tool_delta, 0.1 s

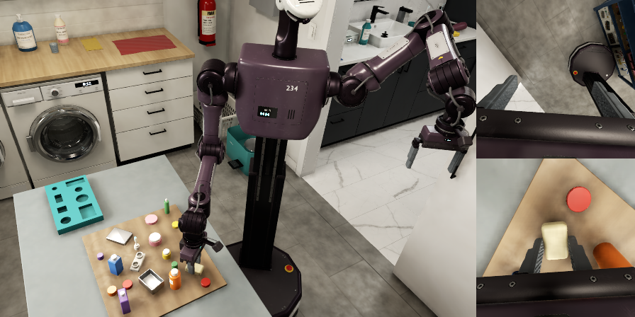R -90 1051 788, 0 100 0, -34 0 -94, 35. L 593 634 851, 0 100 0, -99 0 11, 110. Base. Camera 1085, 3 60 80, 100 -5 0

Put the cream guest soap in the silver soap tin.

R499500493500500500496 L500500500 B500500500
